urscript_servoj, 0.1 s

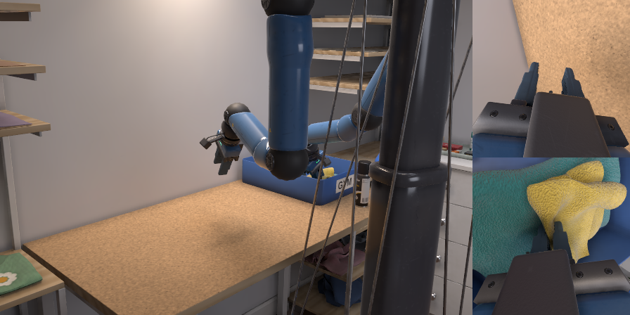R joints -6 24 50 -30 -71 -1, 584 -271 46, 13 -46 -88, 24 -85 48, 11. L joints -4 -10 117 -1 -72 -88, 490 193 184, 56 -2 -83, -83 4 -56, 39. Torso joints 776. Base. Camera -892 813 615, 87 -42 -26, -44 -90 1
servoj([-0.0993, 0.4181, 0.8803, -0.5192, -1.2466, -0.0174]) # right
rq_move(224) # right
servoj([-0.0688, -0.1819, 2.0360, -0.0244, -1.2627, -1.5415]) # left
rq_move(151) # left
set_torso([0.776])
set_base([0.000, 0.000, 0.0000])

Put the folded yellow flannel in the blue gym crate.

servoj([-0.0918, 0.4174, 0.8846, -0.4895, -1.2462, -0.0345]) # right
rq_move(233) # right
servoj([-0.0690, -0.1809, 2.0355, -0.0246, -1.2636, -1.5412]) # left
set_base([0.000, 0.000, 0.0002])
